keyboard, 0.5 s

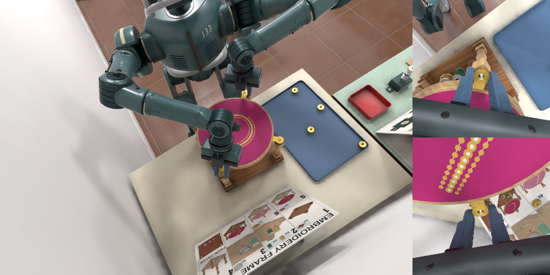R -97 778 203, -12 91 -40, 96 0 -30, 22. L -7 780 496, 0 100 0, 96 0 -29, 23. Base. Camera 982, -17 91 38, 98 18 0

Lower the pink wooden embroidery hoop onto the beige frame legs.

R> f7 s1 x22 L> f6 x21
